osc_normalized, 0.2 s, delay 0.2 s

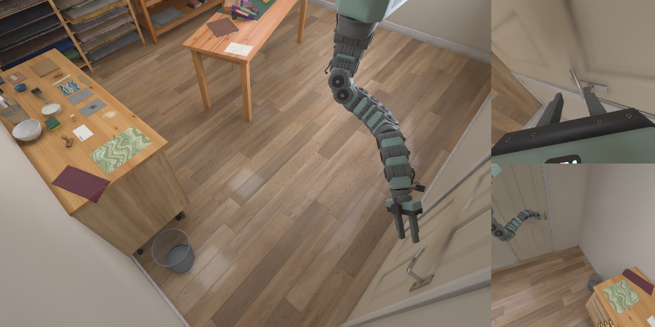R 539 602 1057, 43 64 -63, 12 66 75, 45. Base. Camera 1184 447 2069, -39 -43 -81, -69 72 -5

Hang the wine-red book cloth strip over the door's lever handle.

[0.112, -0.216, 0.054, 0.130, 0.187, -0.298, 0.14, 0.000, 0.000, 0.000]
